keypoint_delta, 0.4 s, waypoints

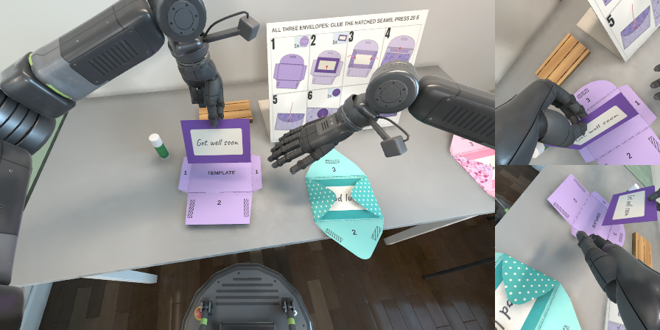R 166 425 271, 17 98 0, -98 17 2, 30, tips 56 103 75, 27 144 97, 4 153 102, -18 145 97, -40 123 85. L -76 344 335, 2 87 -49, -6 -49 -87, 0, tips 15 -40 124, 24 -52 125, 6 -51 124, -11 -43 56, -22 -42 51. Base. Head 0 49. Camera 493, 0 85 53, 100 0 0

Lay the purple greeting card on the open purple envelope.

R500500500496500499505499499t500500501m500500500r500500500l500500500 L501507483499493491500495490t501491497i499505498m500504498r500500500l500500500 B500500500
